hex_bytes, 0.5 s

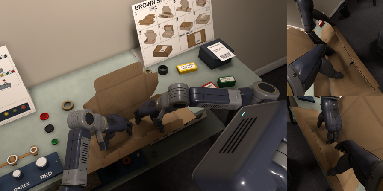R 6 905 623, 6 100 -4, -87 7 49, 88, tips 14 -5 124, 21 97 126, 4 98 125, -12 98 122, -27 95 107. L -118 942 592, -5 100 8, -86 0 -50, 83, tips 14 1 125, 20 -98 126, 4 -96 125, -12 -99 122, -28 -98 106. Base. Camera 1758, -2 76 65, 100 2 0

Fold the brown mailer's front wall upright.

80174484296C8C59500FC80A8058008008008008008008008008008008008008008008008008008008002448018987EA8027C97EF7FF7ED7FD800800800800800800800800800
